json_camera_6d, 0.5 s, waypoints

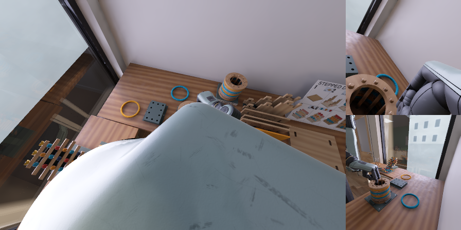R 163 -61 759, -8 22 97, -32 -93 18, 0, tips 29 52 97, 23 58 149, 8 52 90, -14 48 80. Base. Head -57 64. Camera 1672, 0 -44 -90
{"arm": {"position": [0.163, -0.061, 0.759], "rotation": [-0.943, 0.299, -0.146, -0.323, -0.929, 0.181], "gripper": 0.000, "thumb": [0.029, 0.052, 0.097], "index": [0.023, 0.058, 0.149], "middle": [0.008, 0.052, 0.090], "ring": [-0.014, 0.048, 0.080]}, "base": [0.000, 0.000, 0.000], "head": [-0.999, 1.119]}

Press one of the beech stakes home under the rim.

{"arm": {"position": [0.163, -0.053, 0.774], "rotation": [-0.943, 0.298, -0.146, -0.321, -0.929, 0.183], "gripper": 0.000, "thumb": [0.028, 0.053, 0.097], "index": [0.022, 0.058, 0.149], "middle": [0.008, 0.052, 0.090], "ring": [-0.014, 0.048, 0.080]}, "base": [0.000, 0.000, -0.001], "head": [-0.999, 1.119]}
